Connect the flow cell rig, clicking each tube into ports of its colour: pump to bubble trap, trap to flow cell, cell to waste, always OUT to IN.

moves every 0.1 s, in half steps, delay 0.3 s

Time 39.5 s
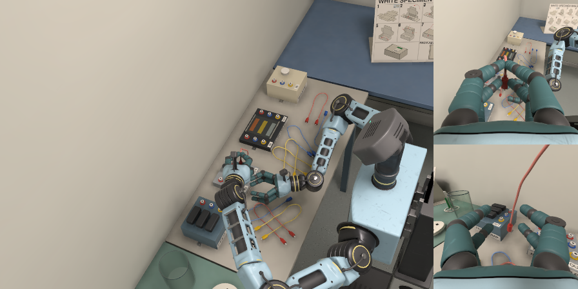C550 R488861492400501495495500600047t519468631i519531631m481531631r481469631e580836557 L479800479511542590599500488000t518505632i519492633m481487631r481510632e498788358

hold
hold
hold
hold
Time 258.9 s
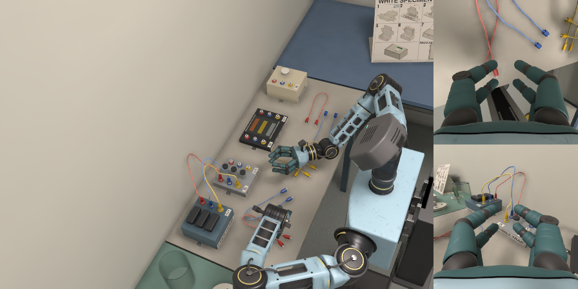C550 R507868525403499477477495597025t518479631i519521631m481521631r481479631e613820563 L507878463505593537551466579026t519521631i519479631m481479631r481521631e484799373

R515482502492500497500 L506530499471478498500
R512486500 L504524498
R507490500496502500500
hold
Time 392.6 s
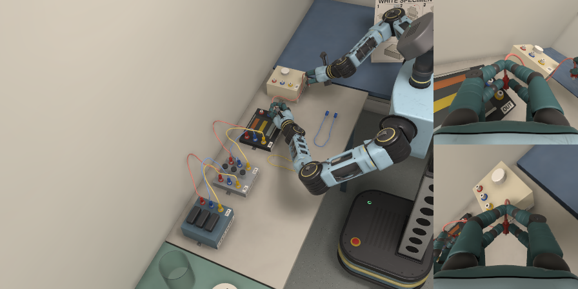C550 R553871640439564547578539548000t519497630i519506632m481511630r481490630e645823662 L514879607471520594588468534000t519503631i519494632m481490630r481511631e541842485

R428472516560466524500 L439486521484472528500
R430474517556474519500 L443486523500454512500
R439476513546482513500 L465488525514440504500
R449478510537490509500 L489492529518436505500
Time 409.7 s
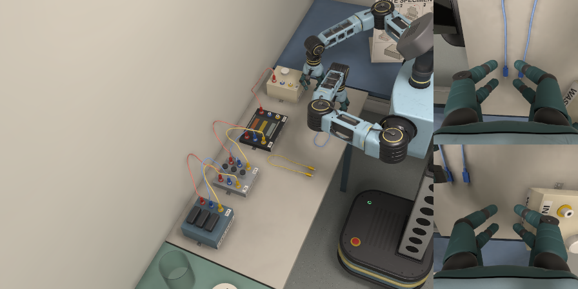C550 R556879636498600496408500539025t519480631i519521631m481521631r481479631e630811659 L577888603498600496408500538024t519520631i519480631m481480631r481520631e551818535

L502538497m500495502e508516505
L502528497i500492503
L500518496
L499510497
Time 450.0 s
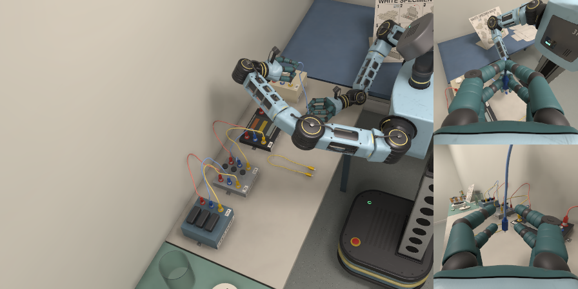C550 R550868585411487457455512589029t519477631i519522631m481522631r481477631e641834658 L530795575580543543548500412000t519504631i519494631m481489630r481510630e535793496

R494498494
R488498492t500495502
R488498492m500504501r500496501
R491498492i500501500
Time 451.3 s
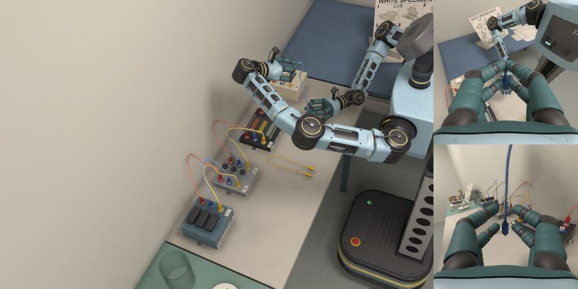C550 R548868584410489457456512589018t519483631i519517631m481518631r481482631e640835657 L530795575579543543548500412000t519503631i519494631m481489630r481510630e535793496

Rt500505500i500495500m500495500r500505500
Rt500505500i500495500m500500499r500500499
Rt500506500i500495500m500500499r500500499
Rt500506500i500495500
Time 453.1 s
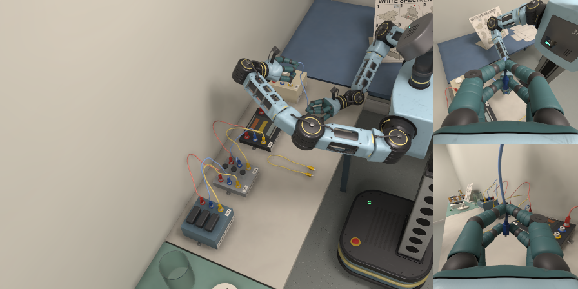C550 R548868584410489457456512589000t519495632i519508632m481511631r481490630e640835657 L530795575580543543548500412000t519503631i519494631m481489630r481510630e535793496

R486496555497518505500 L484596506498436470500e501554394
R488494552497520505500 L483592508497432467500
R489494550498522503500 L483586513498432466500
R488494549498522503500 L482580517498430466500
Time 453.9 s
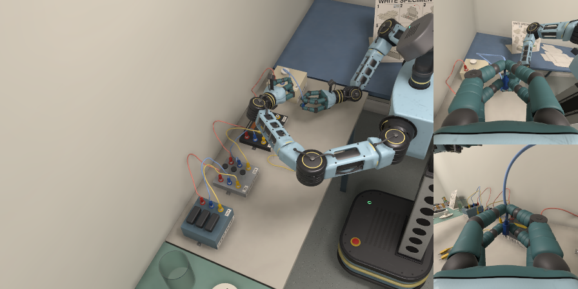C550 R544867598405485472470514594000t519495632i519508632m481511631r481490630e643834658 L525819579555527579583482448000t519503631i519494631m481489630r481510630e536808470

R488492545503520495500 L483568530505440492500
R488494545503520492500 L484568533506442499500
R487492546504520490500i500455458 L485568535506444506500
R486492548505520489500 L484568540505446515500
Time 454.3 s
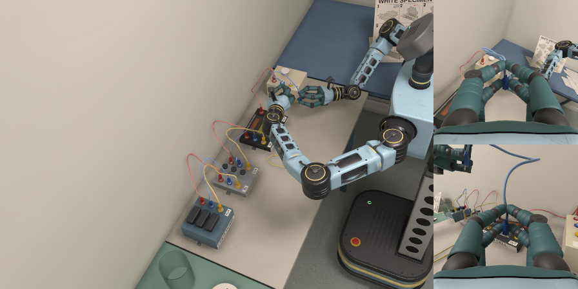C550 R542866607402485484482514597000t519495632i519508632m481511631r481490630e644834658 L521831584526520594593469481000t519504631i519494631m481489630r481510630e539814462

R485490550506518487500 L485568542503446521500e490546548
R485490550507518485500 L484570547502448527500e489546566
R483488553507516485500 L485574550501446529500
R482486555508516484500 L483578553500444531500
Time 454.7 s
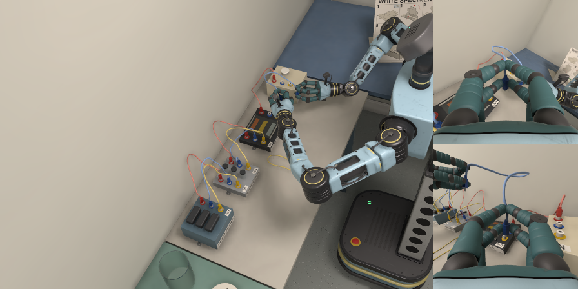C550 R539865616401490497496512599000t519495632i519508632m481511631r481490630e645832659 L517844591490517598594470515000t519504631i519494631m481489630r481510630e539821463

R480484561508516484500 L482586558502438527500
R479480563509518487500 L480592561501434524500
R479478563506516490500 L482594562503434521500
R480476561506516494500 L485590557503438518500
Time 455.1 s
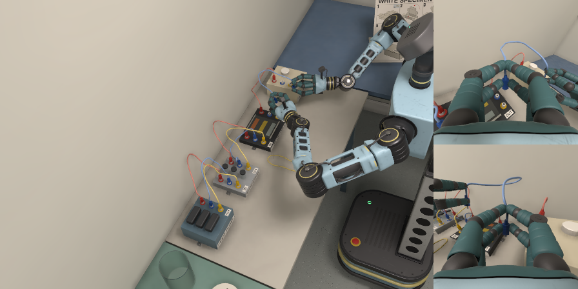C550 R536864624400498505505509599000t519495632i519507632m481511631r481490630e646829660 L513855598462513592590482539000t519504631i519494631m481489630r481510630e537830476

R483478553506516499500 L494570539498452515500
R485480545505516503500e487490501 L500550522492466512500
R490484531506514506500 L503526507491482506500
R493488522506512506500
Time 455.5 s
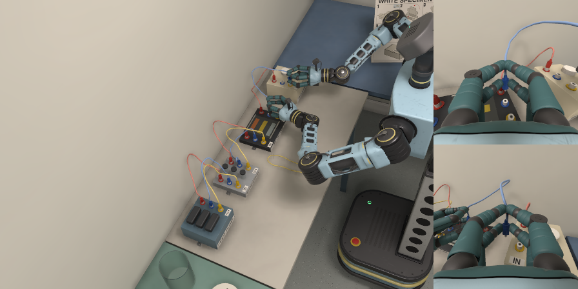C550 R532860636401505516516503599000t519495632i519507632m481511631r481490630e647825661 L508872609428503569569493572000t519504631i519494631m481489630r481510630e543844499

R495492511505508503500 L501502498
hold
hold
hold
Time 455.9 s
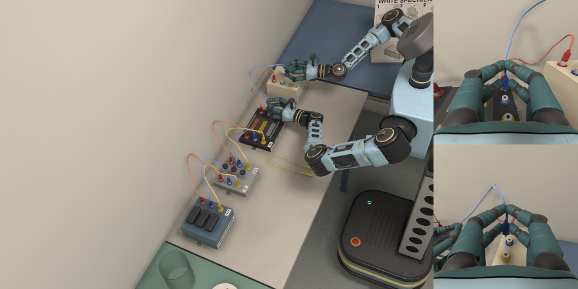C550 R530858643403503524524501597000t519495632i519507632m481511631r481490630e645824661 L507879612419502558558500581000t519504631i519494631m481489630r481510630e549849509

hold
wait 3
R500498496 L500498496
hold
hold
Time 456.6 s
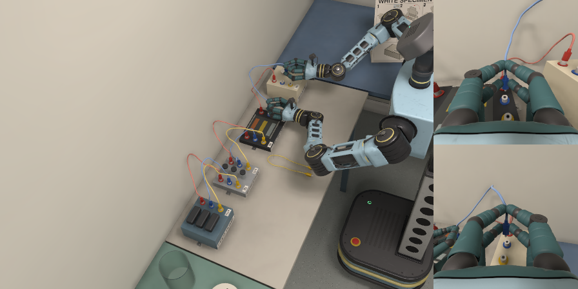C550 R529858644403502526526500597000t519495632i519507632m481511631r481490630e644824661 L507879612418502558558500582000t519504631i519494631m481489630r481510630e549849509

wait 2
L501506498
L499516497502498501500
L499520497
L499520497
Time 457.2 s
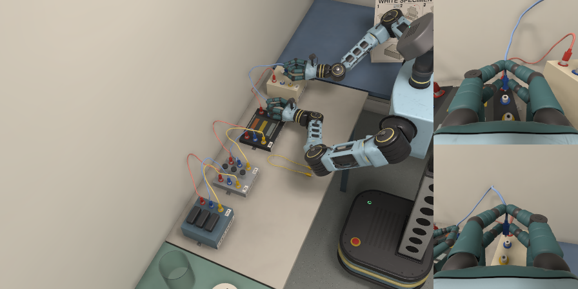C550 R529858644403502526526500597000t519495632i519507632m481511631r481490630e644824661 L507879612418502558558500582000t519504631i519494631m481489630r481510630e549849509

L501516498
L501514498
L501510498
L502508497
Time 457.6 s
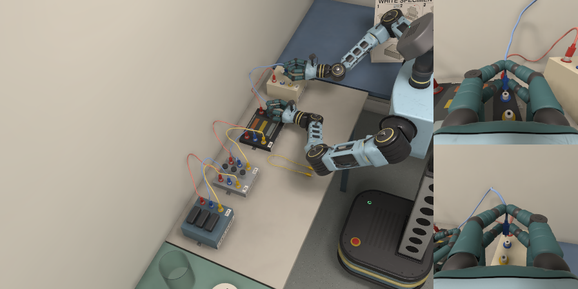C550 R529858644403502526526500597000t519495632i519507632m481511631r481490630e644824661 L507882612418501557557500582000t519504631i519494631m481489630r481510630e550850510

L506506494
L507506493
L506508494
L503510495
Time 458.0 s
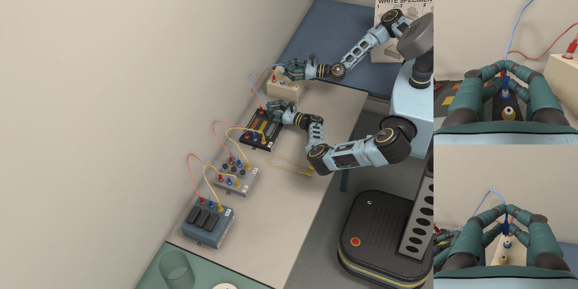C550 R529857644403502526526500597000t519495632i519507632m481511631r481490630e644824661 L507884612418501557557500582000t519504631i519494631m481489630r481510630e551851511

L502516497
L502520497498500499500
L502524497
L501526498
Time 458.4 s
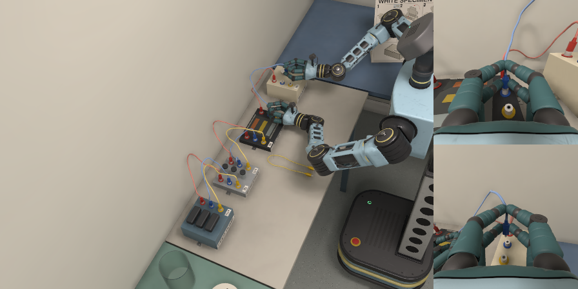C550 R529857644403502526526500597000t519495632i519507632m481511631r481490630e644824661 L508885611418501557557500582000t519503631i519494631m481489630r481510630e552851511

L499524497
hold
hold
hold
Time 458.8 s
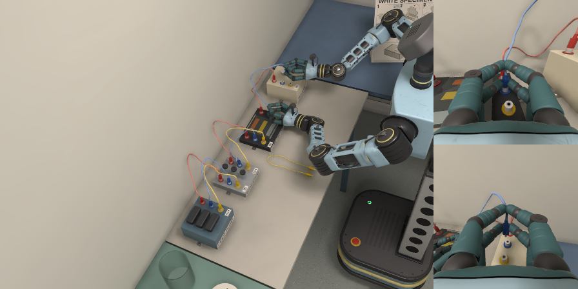C550 R529857644403502526526500597000t519495632i519507632m481511631r481490630e644824661 L508886611418500557557500582000t519503631i519494631m481489630r481510630e553852511

L498520499t499465470i500547449m500546456r500454456
Lt499464468i500548446m500547453r500454453
L498524499
hold
Lr500454453
L498524499
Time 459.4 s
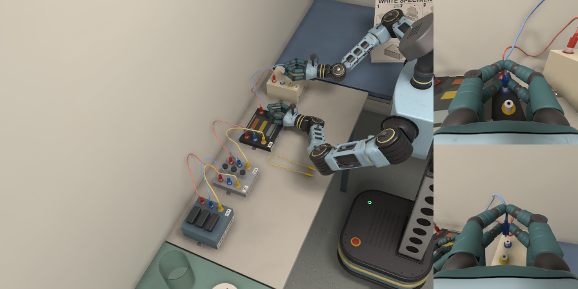C550 R530857644403502526526500597000t519495632i519507632m481511631r481490630e644824661 L508887611418500557557500582000t520503630i519494631m481489630r481510630e553852512

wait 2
L498526499
L498528499
L498530499
L497532498
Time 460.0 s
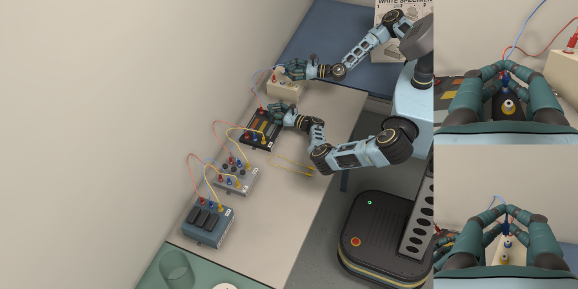C550 R530857643403502526526500597000t519495632i519507632m481511631r481490630e644824661 L508887611418500557557500582000t520503630i519494631m481489630r481510630e553852512

hold
L497532498
hold
Rt500534474
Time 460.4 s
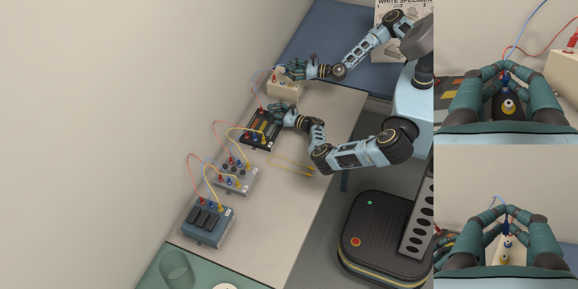C550 R530857643403501526526500597000t519495632i519507632m481511631r481490630e644824661 L508887611418499557557500582000t520503630i519494631m481489630r481510630e553853512

hold
hold
Rt500533475i500457460
L498528499
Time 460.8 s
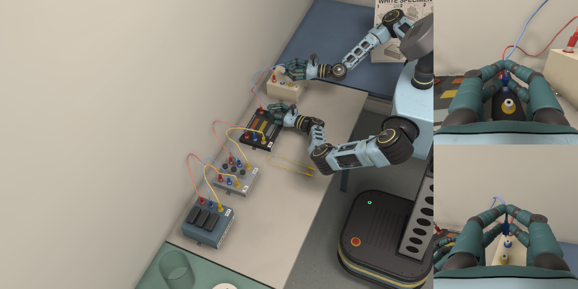C550 R530857643403501526526500597000t519496631i519506631m481511631r481490630e644824661 L508887611418499557557500582000t520503630i519494631m481489630r481510630e553853512

L498514499
L498500499t499464469
L498498499t499472478i500541461m500541466r500460466
Lt499493494i500517488m500519490r500481490
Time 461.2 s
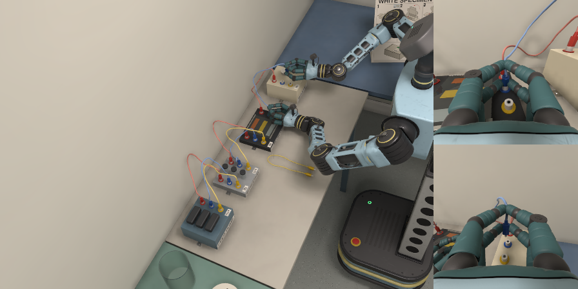C550 R530857643403501526526500597000t519496631i519506631m481511631r481490630e644824661 L508887611418500557557500582000t520503630i519494631m481489630r481510630e553853512

L499500497t499512500i500492499m500497500r500504500
Lt499515501i500487500m500493501r500508501
Lt499515501i500485501m500492501r500508501
Lt500508501i500491501r500506501
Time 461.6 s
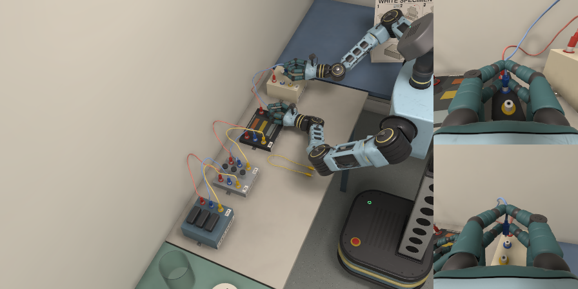C550 R529858644403502526526500597000t519496631i519506631m481511631r481490630e644824661 L508887611418502557557500582000t519504630i519494631m481489630r481510630e552852511

Lt500501501i500497501m500498501r500502501
Li500501500
Lt500498500m500501500r500499500
Li500501500
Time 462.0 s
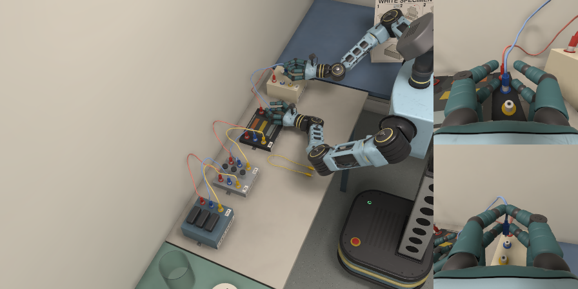C550 R529857644403502526526500597000t519496631i519506631m481511631r481490630e644824661 L508887612418502557557500582023t518520631i519481631m481481631r481519631e552852511

hold
hold
hold
L501486498
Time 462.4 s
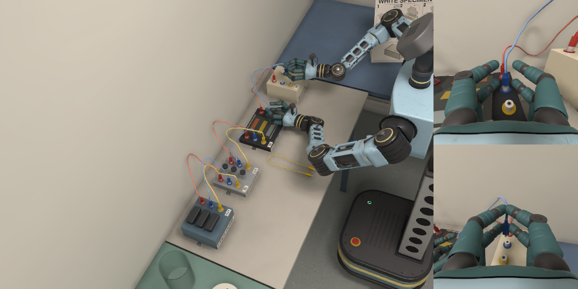C550 R529857644403502526526500597000t519496631i519506631m481511631r481490630e644824661 L508887611418502557557500582020t519518631i519482631m481482631r481518631e552852511

L500476500
L498470499
L497472498
L498480499
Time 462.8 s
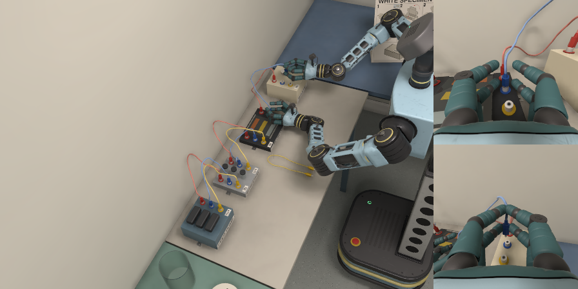C550 R529857644403502526526500597000t519496631i519506631m481511631r481490630e644824661 L508886612418502557557500582020t519518631i519482631m481482631r481518631e552852511

hold
hold
hold
hold
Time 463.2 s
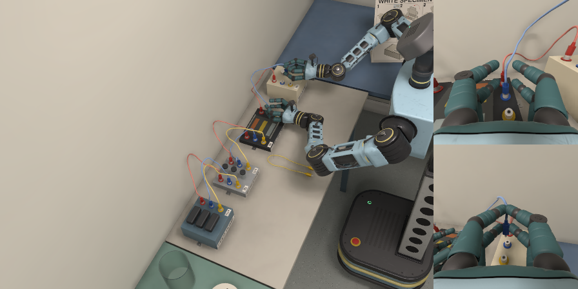C550 R529857644403502526526500597000t519496631i519506631m481511631r481490630e644824661 L507882612418502557557500582020t519518631i519482631m481482631r481518631e551851510

hold
hold
hold
hold
hold
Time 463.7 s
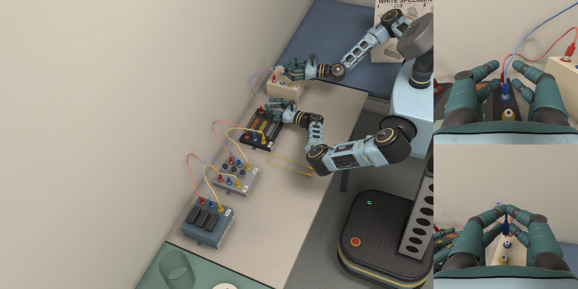C550 R529858644403502526526500597000t519497631i519506631m481511631r481490630e644824661 L507882612418502557557500582020t519518631i519482631m481482631r481518631e550851510

hold
L504498493
L508498491
L508498491
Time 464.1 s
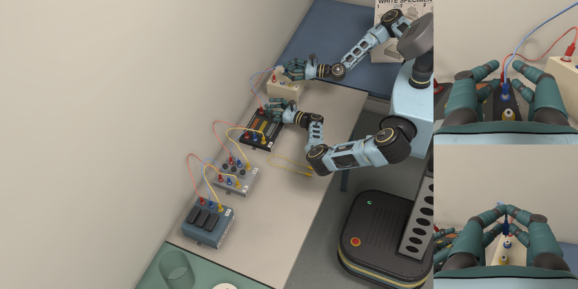C550 R529858644403502526526500597000t519497631i519506631m481511631r481490630e644824661 L507882612418502557557500582020t519518631i519482631m481482631r481518631e550851510

hold
hold
hold
Lt500495500i500505500m500505500r500495500
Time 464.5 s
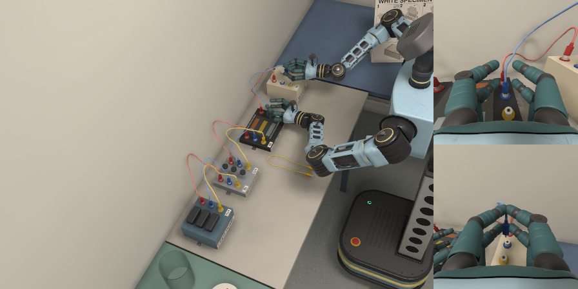C550 R529858644403502526526500597000t519497631i519506631m481511631r481490630e644824661 L508882611418502557557500582020t519518631i519482631m481482631r481518631e550851509

hold
Lt500495500i500505500m500505500r500495500
Lt500495500i500505500m500505500r500495500
Lt500495500i500505500m500505500r500495500
Lt500495500i500505500m500503500r500495500
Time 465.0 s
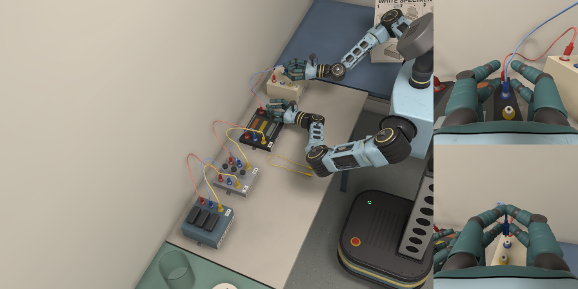C550 R529858644403502526526500597000t519497631i519506631m481511631r481490630e644824661 L508882611418502557557500582013t519514631i519485631m481485631r481515631e550851509

Lt500495500i500505500m500500499r500500499
Lt500496500i500505500m500500499r500500499
Lt500496498i500507497m500510496r500490496
Lt500484491i500524485m500529485r500471485
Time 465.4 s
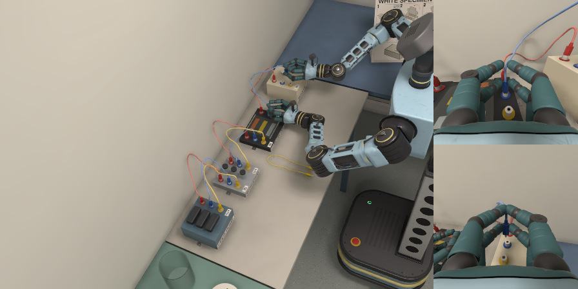C550 R529858644403502526526500597000t519497631i519506631m481511631r481490630e644824661 L508882611418502557557500582002t519509631i519491631m481488632r481512632e550851509

Lt500489493i500518489m500522490r500478490
Lt500487493i500521488m500524488r500477488
Lt500474481i500537468m500540468r500460468
Lt500466470i500545449m500548448r500452448
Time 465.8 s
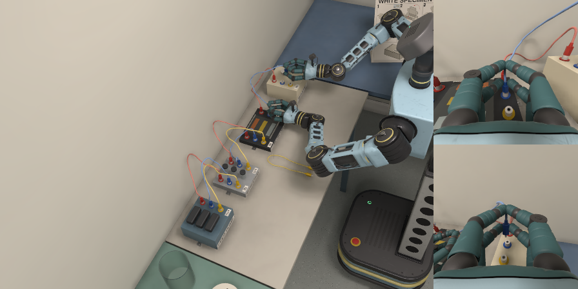C550 R529858644403502526526500597000t519497631i519506631m481511631r481490630e644824661 L508881611418502557557500582000t519505631i519494631m481490631r481509630e550851509

Lt500466471m500548449
Lt500467472m500547449r500453449
L498506499t500468473i500545450
L496508500
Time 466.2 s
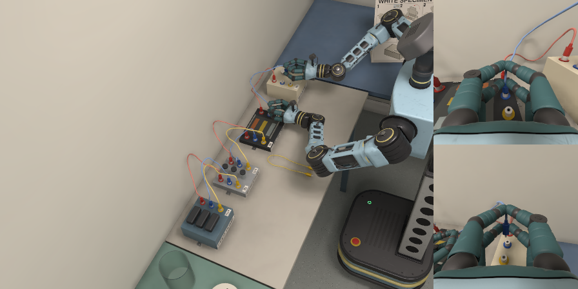C550 R529857644403502526526500597000t519497631i519506631m481511631r481490630e644824661 L509881611418502557557500582000t519504629i519495630m481492630r481507630e550851509

L494514501
L494522501
L494530501
L496536500
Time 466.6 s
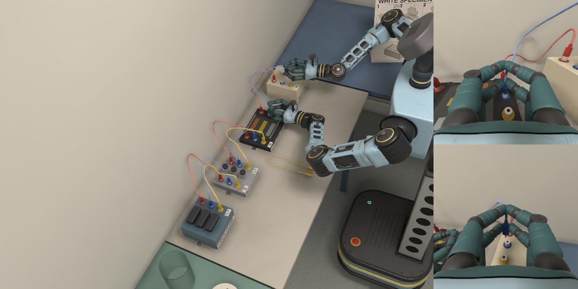C550 R529857644403502526526500597000t519497631i519506631m481511631r481490630e644824661 L508881611418501557557500582000t519503629i519495630m481492630r481506630e550851509

hold
L494534498
L494534498
hold
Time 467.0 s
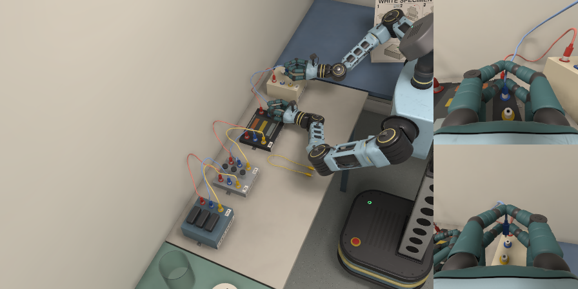C550 R530857643403501526526500597000t519497631i519506631m481511631r481490630e644824661 L508882612418500557557500582000t518503629i519495630m481492630r481506630e551851511

hold
hold
hold
L493536500
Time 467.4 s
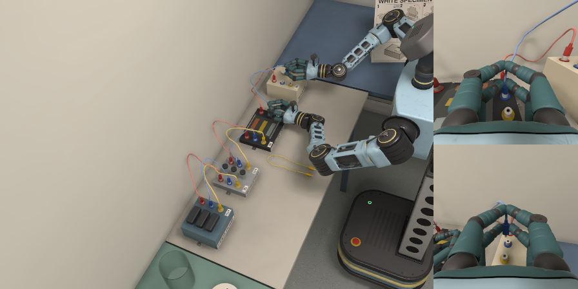C550 R530857643403501526526500597000t519497631i519506631m481511631r481490630e644824661 L508882611418499557557500582000t518503629i519495630m481492630r481507630e552851511

hold
L493538500
hold
hold
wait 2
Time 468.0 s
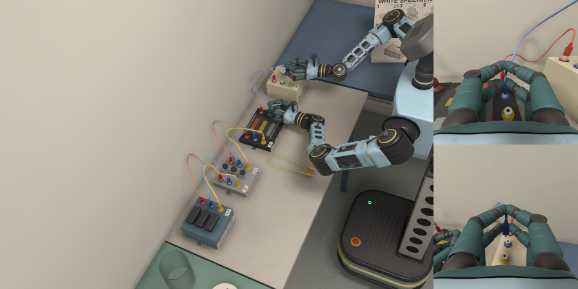C550 R530857643403501526526500597000t519497631i519506631m481511631r481490630e644824661 L508882611418499557557500582000t518503629i519495630m481492630r481506630e552851511

hold
L502518497
L502506497
L502500497
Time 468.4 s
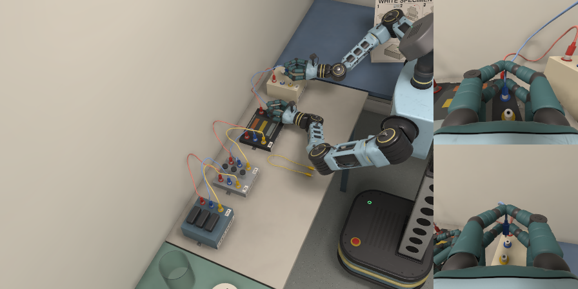C550 R530857644403502526526500597000t519497631i519506631m481511631r481490630e644824661 L507883612418499557557500582000t518503629i519495630m481492630r481507630e552851512

L502496497
Lr500454450
L503496495
hold
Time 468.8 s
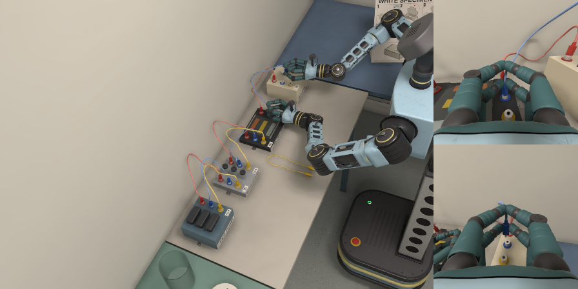C550 R529858644403502526526500597000t519497631i519506631m481511631r481490630e644824661 L507882612418501557557500582000t518503629i519495630m481492630r481506630e551851511

hold
hold
hold
L502496497
